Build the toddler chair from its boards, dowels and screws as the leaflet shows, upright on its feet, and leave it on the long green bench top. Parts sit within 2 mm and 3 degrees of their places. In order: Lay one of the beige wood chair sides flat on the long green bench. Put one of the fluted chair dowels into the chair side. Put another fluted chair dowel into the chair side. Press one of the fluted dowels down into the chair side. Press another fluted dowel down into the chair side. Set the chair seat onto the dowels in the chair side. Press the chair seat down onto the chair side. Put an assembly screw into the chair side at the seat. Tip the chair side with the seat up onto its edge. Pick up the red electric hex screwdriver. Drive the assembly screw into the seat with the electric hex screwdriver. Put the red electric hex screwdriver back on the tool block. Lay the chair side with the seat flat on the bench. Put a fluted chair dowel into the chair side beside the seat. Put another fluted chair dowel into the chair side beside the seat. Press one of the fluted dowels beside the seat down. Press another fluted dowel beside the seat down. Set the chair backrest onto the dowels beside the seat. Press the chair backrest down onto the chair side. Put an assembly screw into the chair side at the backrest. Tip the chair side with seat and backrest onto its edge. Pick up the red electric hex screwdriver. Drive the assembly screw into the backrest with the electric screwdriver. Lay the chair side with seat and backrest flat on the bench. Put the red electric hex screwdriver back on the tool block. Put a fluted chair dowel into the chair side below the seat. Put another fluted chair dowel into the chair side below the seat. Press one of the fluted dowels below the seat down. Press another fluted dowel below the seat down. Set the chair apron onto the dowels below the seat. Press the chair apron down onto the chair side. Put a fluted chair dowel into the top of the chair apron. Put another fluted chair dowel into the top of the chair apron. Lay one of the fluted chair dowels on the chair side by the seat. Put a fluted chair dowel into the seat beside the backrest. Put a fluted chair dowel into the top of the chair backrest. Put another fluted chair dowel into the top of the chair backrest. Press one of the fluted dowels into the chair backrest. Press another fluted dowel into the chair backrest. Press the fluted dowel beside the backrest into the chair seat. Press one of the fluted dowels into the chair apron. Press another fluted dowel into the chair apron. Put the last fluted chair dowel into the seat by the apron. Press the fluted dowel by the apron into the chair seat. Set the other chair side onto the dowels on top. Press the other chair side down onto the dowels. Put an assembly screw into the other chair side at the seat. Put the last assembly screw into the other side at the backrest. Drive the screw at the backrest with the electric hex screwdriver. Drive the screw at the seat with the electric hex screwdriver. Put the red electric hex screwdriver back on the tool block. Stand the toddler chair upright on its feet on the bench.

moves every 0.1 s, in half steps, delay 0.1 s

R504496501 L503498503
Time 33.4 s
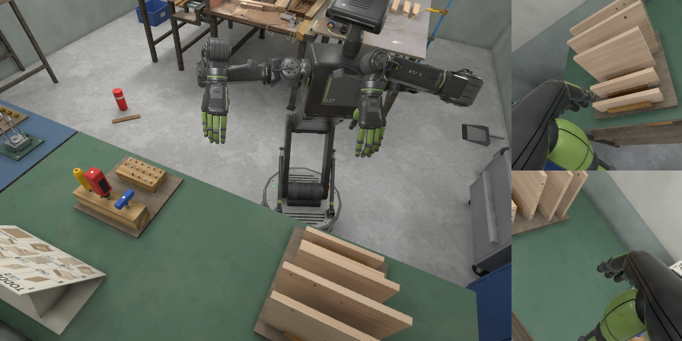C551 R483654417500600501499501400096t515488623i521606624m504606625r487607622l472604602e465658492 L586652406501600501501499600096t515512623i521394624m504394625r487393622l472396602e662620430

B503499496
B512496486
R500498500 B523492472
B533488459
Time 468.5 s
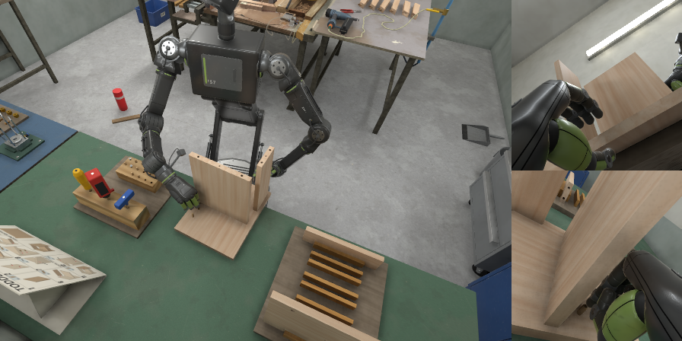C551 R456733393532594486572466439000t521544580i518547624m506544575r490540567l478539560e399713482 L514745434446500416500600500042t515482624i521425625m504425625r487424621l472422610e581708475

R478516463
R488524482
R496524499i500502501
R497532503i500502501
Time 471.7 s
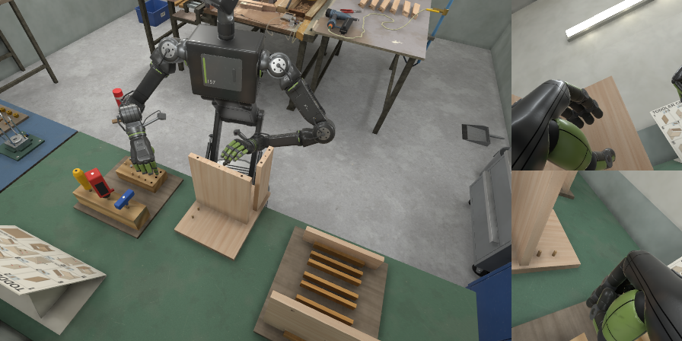C551 R416711417515598484529480406000t521544580i517547624m506544575r490540566l478539560e373709504 L480710433438521425501597526042t515482624i521425625m504425625r487424621l472422610e582700466

R425460565509534504500 L467414465534514501500e501458460
R425460565509534504500 L496412457534514501500e523436468
R425460565509532504500 L516414455536514502500e539416477
R424460566509534504500 L531414454536514502500e549400490
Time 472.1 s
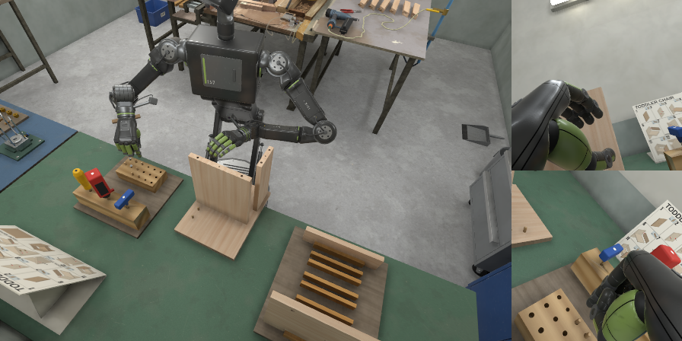C551 R400703431509599487505486401000t521544580i517547624m506544575r490540566l478539560e364703515 L471693426431537438505588548042t515481624i521425625m504425625r487424621l472422610e581692458

R424460566509534504500 L539414455536512502500e557394503
R424460566509534506500 L542414454536512502500e553396517
R425462565510534506500 L540416454536514502500e548400526
R426464561509532504500e477458547 L539422457533512503500e538412528
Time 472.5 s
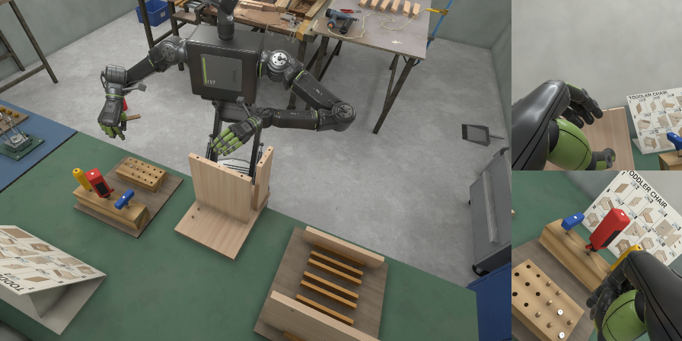C551 R383695445503600490480491402000t521544580i517547624m506544575r490540566l478539560e358696526 L478676417425551458510572569042t515481624i521425625m504425625r487424621l472422610e593670458

R431466559509530504500e474446554 L537428461532510502500
R440470553507526503500e484458545 L531434465527510502500
R450474544507524503500e490472530 L527442470523510503500
R452476539507522503500e491472527 L524448473522508500500
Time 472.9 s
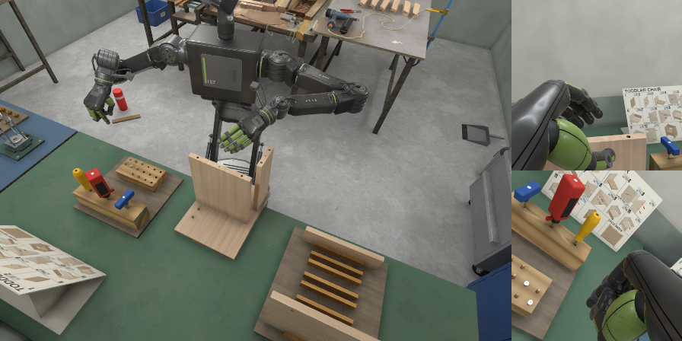C551 R369688457498600496459495409000t521544580i517547624m506544575r490540566l478539560e354687536 L485661409422558478517555582042t515481624i521425625m504425625r487424621l472422610e599654464

R449474540507522503500e492470531 L522454477519506501500
R439468551507528505500e493468538 L513474488510504502500
R428464562507532505500e496466542 L505492498
R424462566509534506500e497468540
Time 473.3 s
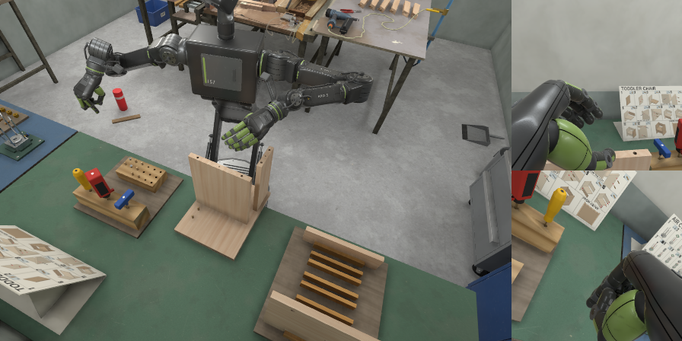C551 R357682466496600501443498418000t521544580i517547624m506544575r490540566l478539560e352681543 L489653405420559489521544587042t515481624i521425625m504425625r487424621l472422610e600646465

R433464559509530506500e497470529
R462478534506518502500e498482514
hold
hold
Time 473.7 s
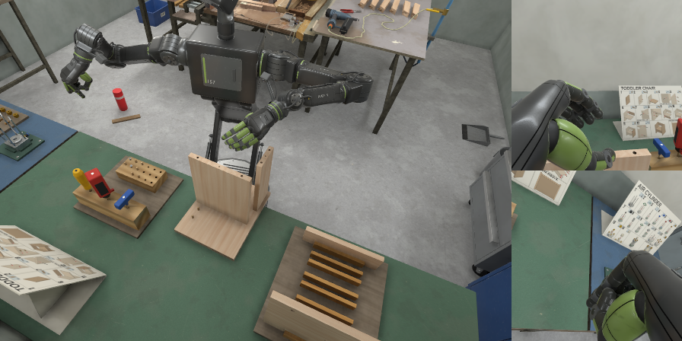C551 R344676478494600506428500430000t521544580i517547624m506544575r490540566l478539560e352676549 L488653405420559489521544587042t515481624i521425625m504425625r487424621l472422610e600646465

hold
hold
hold
R503498499
hold
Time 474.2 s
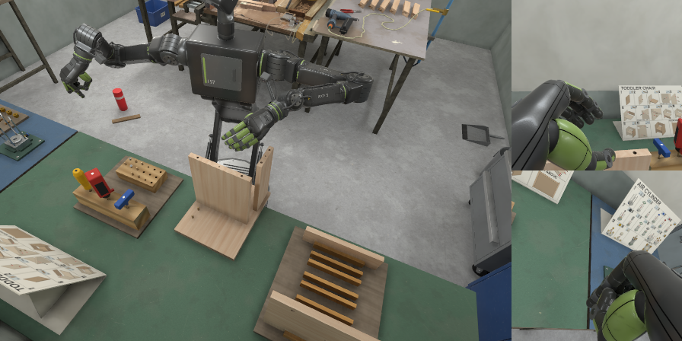C551 R344676478494600507428500431000t521544580i517547624m506544575r490540566l478539560e352676549 L488653405420559489521544587042t515481624i521425625m504425625r487424621l472422610e600646465

hold
hold
Lt500502500i500498501m500499500r500501500
Lt500509501i501489502m501493501r501509497l501503499
Lt500520501i502480501m501483501r501525484l504520494
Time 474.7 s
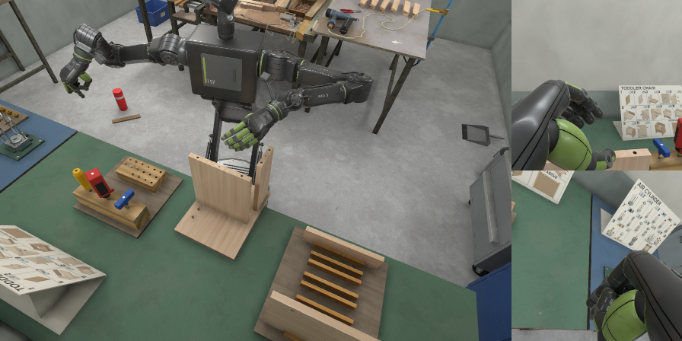C551 R344676478494600507428500431000t521544580i517547624m506544575r490540566l478539560e352676549 L488653405420559489521544587042t515482624i521424626m504425625r487424621l472422610e600646465

Lt500526499i502479499m502475500r502533464l506534479
Lt500521498i502481497m502477499r502524452l505533458
Lr501509464l502517462
Ll500504477
